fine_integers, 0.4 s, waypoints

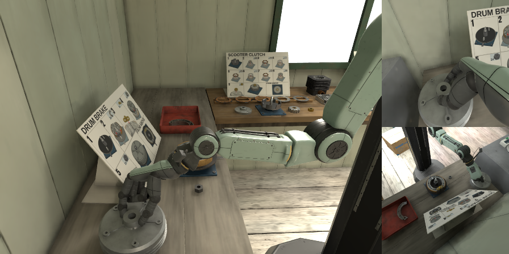R 740 -49 84, 45 48 -76, 73 -69 -1, 22, tips 17 27 148, 20 84 150, 8 53 76, -13 51 68. Camera 729 441 575, -25 -85 -45, -96 29 0
73993,-4855,8400,-24874,-10666,-9241,2240,1722,2722,14844,1960,8439,15001,778,5307,7639,-1345,5076,6769

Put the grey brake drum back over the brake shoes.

68274,-8114,15449,-25459,-9811,-9502,786,2322,5822,13844,2482,5230,13923,778,5407,7539,-1345,5176,6769
